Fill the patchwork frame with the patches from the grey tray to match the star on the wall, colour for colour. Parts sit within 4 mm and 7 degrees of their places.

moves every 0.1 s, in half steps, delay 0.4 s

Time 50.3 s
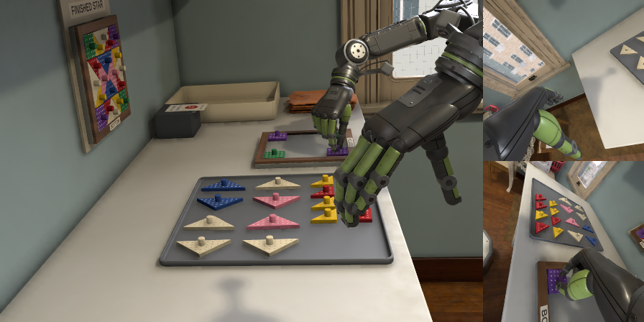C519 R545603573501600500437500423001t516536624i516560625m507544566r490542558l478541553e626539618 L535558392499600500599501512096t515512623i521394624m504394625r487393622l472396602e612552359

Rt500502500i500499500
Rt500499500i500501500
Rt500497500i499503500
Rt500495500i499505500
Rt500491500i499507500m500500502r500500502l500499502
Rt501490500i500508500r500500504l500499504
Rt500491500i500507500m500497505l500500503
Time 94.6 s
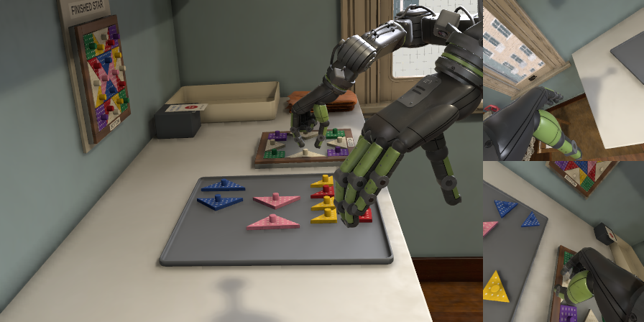C519 R529596556500600500406501534012t515528624i515567626m506543573r490540565l479539559e594542609 L535558392499600500599501512096t515512623i521394624m504394625r487393622l472396602e612552359

R508526469500494500500
R506522485
R503508495500498500500
R502500500
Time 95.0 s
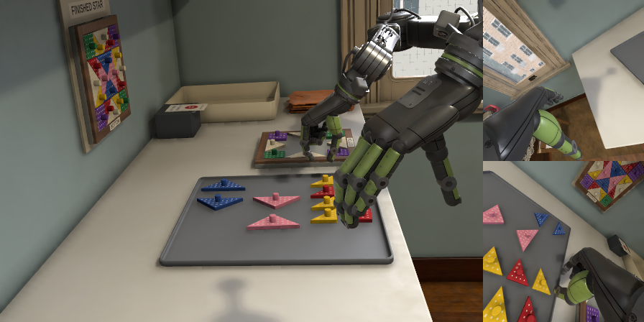C519 R532598537500600500402500522013t515527625i515567626m506543574r490540566l479539560e583544602 L535558392500600500599500512096t515512623i521394624m504394625r487393622l472396602e612552359

hold
hold
R500508502498500500500t500506500i500494500
R501516502
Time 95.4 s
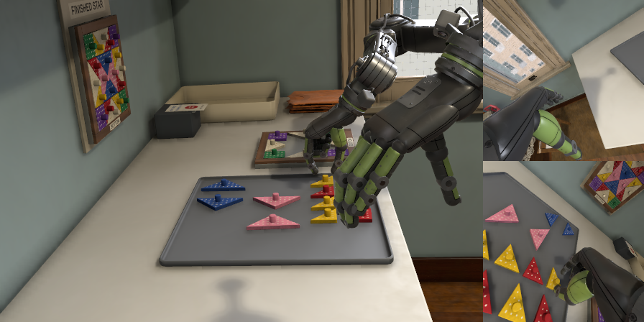C519 R533602534501600501402500520013t515527625i515567626m506543574r490540566l479539560e582545601 L535558392499600500599501512096t515512623i521394624m504394625r487393622l472396602e612552359

R502514500t500506500i501493500
R502508500t500505500i501493500
R502504500t500505500i501494500
Rt500503500i500497500
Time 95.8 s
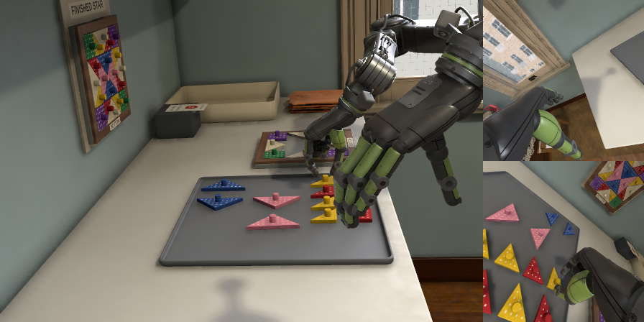C519 R532604534501600500402501520009t515530625i515565626m506543574r490540566l479539560e582545601 L535558392499600500599500512096t515512623i521394624m504394625r487393622l472396602e612552359

Rt501504498i501494498
Rt501507497i501492497m501500497r500500497l500500497
R502498500l501500497
R502494500t500509498i501492498m500500497r500500497
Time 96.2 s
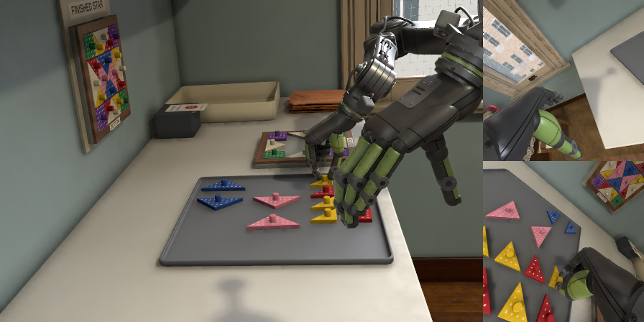C519 R532605534501600500402501520001t515535625i516559627m506543574r490540566l479539560e582546601 L535558392499600500599501512096t515512623i521394624m504394625r487393622l472396602e612552359

R502488500m500500497r500500497l501501498
R501480502m500500497l500500498
R498468508t501508498i502491497m500500497r500500497l500500498
R494458515
R489452536i501491497m500500497r500501498l500501498
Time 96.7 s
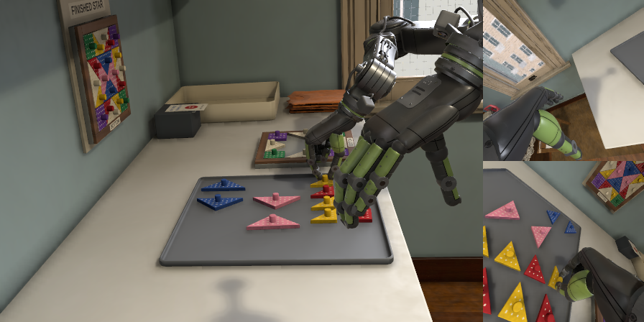C519 R532605534501600500402501520000t515535624i516558626m507543571r490540563l479539557e582546601 L535558392500600500599500512096t515512623i521394624m504394625r487393622l472396602e612552359

R480454559
R470468583
R463484602e561488537
R461494610
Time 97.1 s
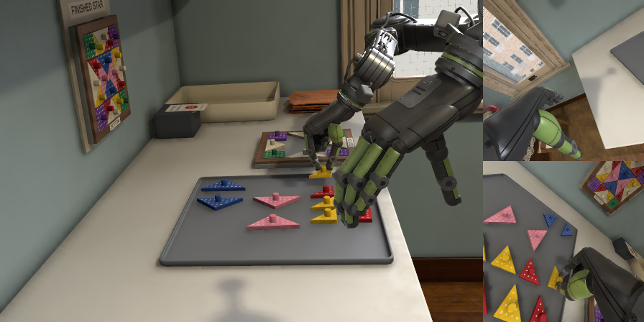C519 R532599536501600500402501520000t515535625i516558626m506544568r490540560l479539554e584544602 L535558392499600500599500512096t515512623i521394624m504394625r487393622l472396602e612552359

R461498610500502502500
R460500607
R460504606
R468514591
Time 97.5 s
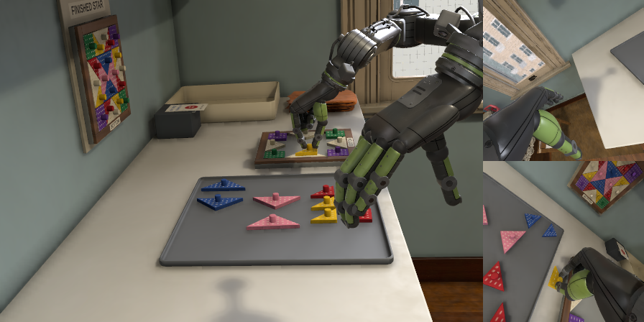C519 R524592556501600500402501520000t515535625i516557626m507544565r490541559l479540553e598541611 L535558392499600500599501512096t515512623i521394624m504394625r487393622l472396602e612552359

R477522569
R485530544
R492532523
R498520510
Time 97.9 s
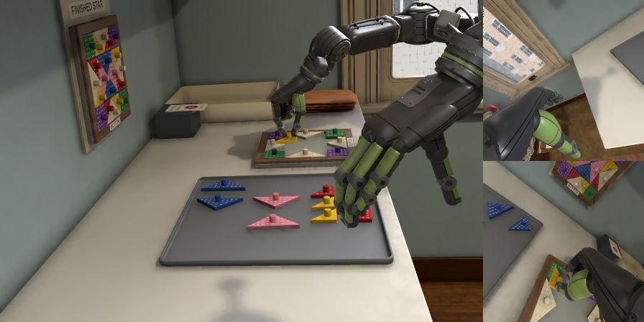C519 R515593579501600499402501521000t515535625i516557626m507544565r490541559l479540553e605541614 L535558392499600500599501512096t515512623i521394624m504394625r487393622l472396602e612552359

hold
hold
hold
hold
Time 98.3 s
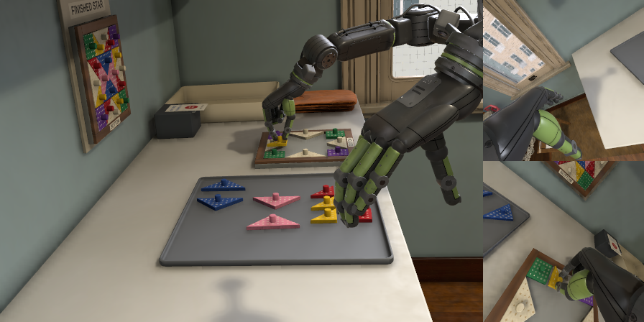C519 R512600588501600499402501520000t515535625i516557626m507544565r490541559l479540553e605542614 L535558392499600500599501512096t515512623i521394624m504394625r487393622l472396602e612552359

R500498498
R501496496
hold
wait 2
R502500500
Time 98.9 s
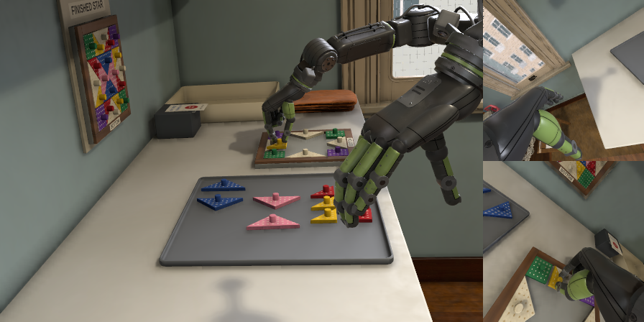C519 R512600588500600499402501521000t515535625i516557626m507544565r490541559l479540553e605542614 L535558392499600500599501512096t515512623i521394624m504394625r487393622l472396602e612552359

R502504500500498500500
R504508501
R502510500
R496506499
R493502496
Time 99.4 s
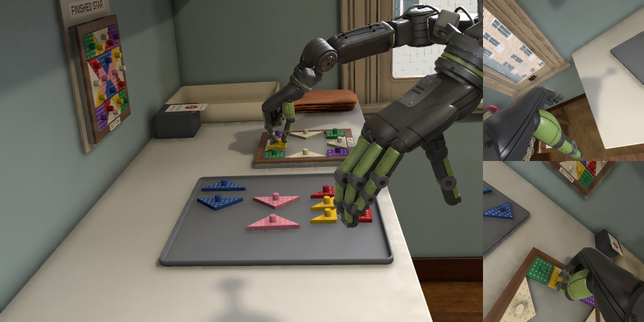C519 R512601588500600499402501520000t515535625i516557626m507544565r490541559l479540553e605542614 L535558392499600500599501512096t515512623i521394624m504394625r487393622l472396602e612552359

R497504497
R500506498
hold
hold
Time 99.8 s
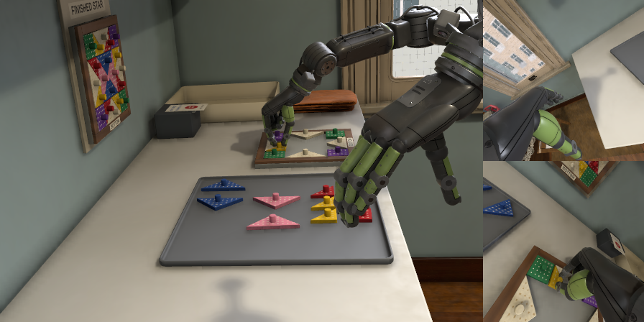C519 R511603588501600499402501520000t515535625i516557626m507544565r490541559l479540553e604543613 L535558392499600500599501512096t515512623i521394624m504394625r487393622l472396602e612552359

hold
Rt501504499i501496499
Rt500501500i500501500
Rt500498500i500502500
Rt500496500i499504500
Rt500490499i499510499m500500502r500500502l500500502
Rt500492499i499511499m500501504r500498503
Rt500496500i499510500m500500504r500498503
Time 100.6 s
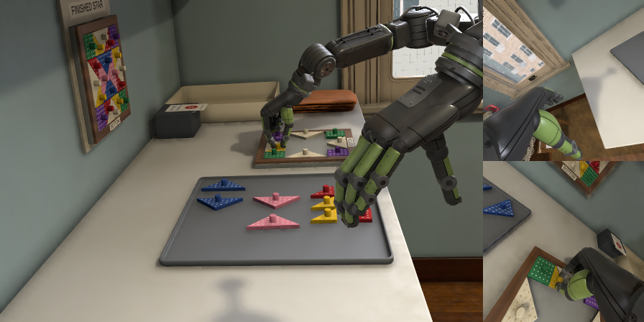C519 R511604588500600499402501520002t515534625i516559626m507544565r490541559l479540553e604543613 L535558392499600500599501512096t515512623i521394624m504394625r487393622l472396602e612552359

Rm500501504r500499503l500500502
R502492500i500502500m500500502
R502484500m500500502r500500502l500500502
R501472496t500501500i500498500m500500502r500500502l500500502
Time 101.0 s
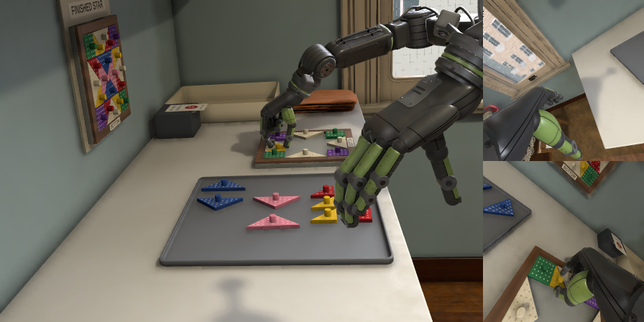C519 R511604587501600499402501520015t515526624i515567625m507544568r491540561l478540555e604543613 L535558392499600500599501512096t515512623i521394624m504394625r487393622l472396602e612552359

R505464489i500497501
R510468474m499500502r500501502l501499502
R516478452i500498500
R522486425e481494493
